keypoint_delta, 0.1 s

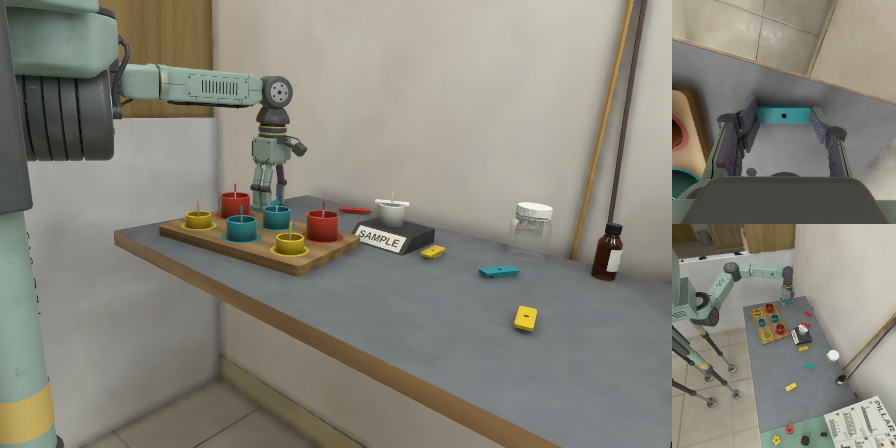R -138 254 1071, 0 100 0, 42 0 91, 66. Base. Camera 273, 2 27 96, 100 -6 0

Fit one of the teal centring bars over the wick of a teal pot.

R500495500502501504498501495 B500500500
